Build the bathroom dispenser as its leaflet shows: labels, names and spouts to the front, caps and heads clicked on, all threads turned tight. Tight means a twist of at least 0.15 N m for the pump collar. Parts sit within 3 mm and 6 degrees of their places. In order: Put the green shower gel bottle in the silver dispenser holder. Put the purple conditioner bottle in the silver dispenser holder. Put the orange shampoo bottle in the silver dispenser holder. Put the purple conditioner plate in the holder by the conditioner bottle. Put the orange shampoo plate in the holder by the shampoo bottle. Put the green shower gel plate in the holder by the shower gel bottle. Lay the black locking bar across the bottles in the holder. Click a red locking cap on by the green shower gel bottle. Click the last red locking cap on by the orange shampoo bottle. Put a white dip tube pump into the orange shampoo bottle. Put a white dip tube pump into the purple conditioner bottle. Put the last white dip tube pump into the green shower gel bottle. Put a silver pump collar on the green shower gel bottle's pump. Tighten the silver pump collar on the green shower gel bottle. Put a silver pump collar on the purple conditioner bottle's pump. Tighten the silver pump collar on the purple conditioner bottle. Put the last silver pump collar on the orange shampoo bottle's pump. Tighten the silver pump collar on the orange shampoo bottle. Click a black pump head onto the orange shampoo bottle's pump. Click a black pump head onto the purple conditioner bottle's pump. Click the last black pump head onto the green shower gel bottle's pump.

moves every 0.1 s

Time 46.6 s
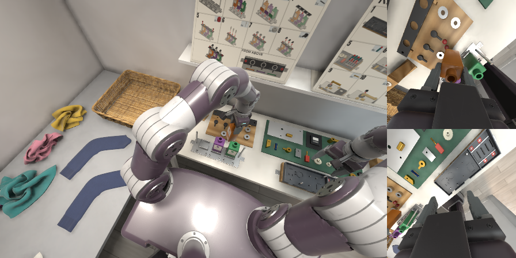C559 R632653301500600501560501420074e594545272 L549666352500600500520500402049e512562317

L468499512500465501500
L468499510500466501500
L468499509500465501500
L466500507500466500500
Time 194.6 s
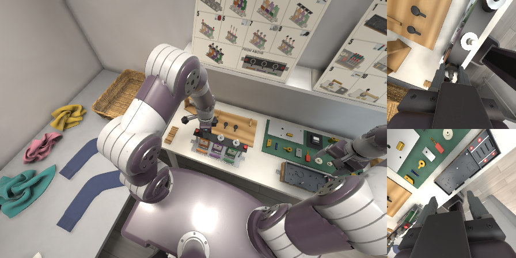C559 R632651301500600501560501420074e594544273 L516667344509600498484499401031e491551314

L498501499501562500500
L498501499501563500500
L498501499500563501500
L498501499500563500500
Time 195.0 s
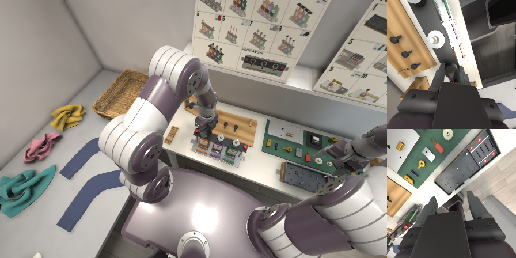C559 R632651301500600501560501420074e594544273 L516667344504600491413499451031e492553316

L498501499500563500500
L498501499501563500500
L498501499500559500500
L498501499500538500500
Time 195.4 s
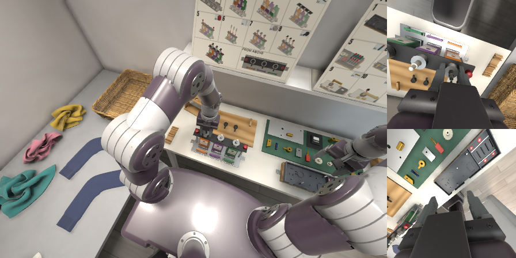C559 R632651301500600501560501420074e594544273 L516668344497600491405500531031e494554316

hold
L499501499
L499501499500501500500
L499501499500500500510
L499501499500500500508
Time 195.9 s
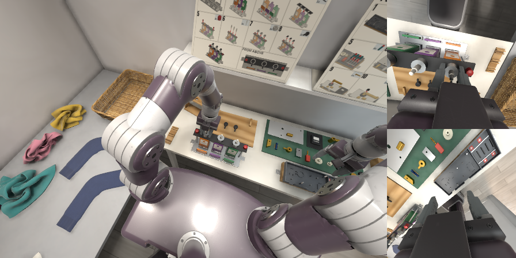C559 R632651301500600501560501420074e594544273 L516668344496600491407500536033e494554316

hold
hold
L498499499500496499500
L499499499501476499500
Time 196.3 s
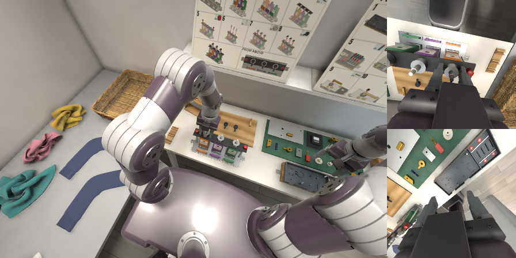C559 R632651301500600501560501420074e594544272 L515668344497600491406500535039e494555316

L499499500501453500500
L499500500501441500500
L499500500502439500500
L500499500502438501500
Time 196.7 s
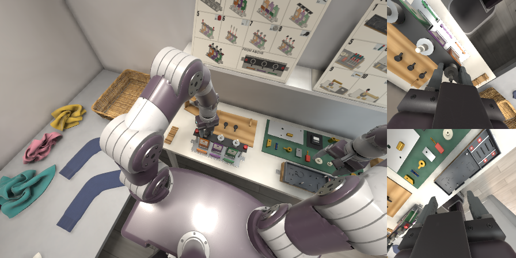C559 R632651301500600501560501420074e594544272 L516668344502600493408499460039e492554315

L500499500501438501500
L499499499501438501500
L499499499501438501500
L499499500500439501500
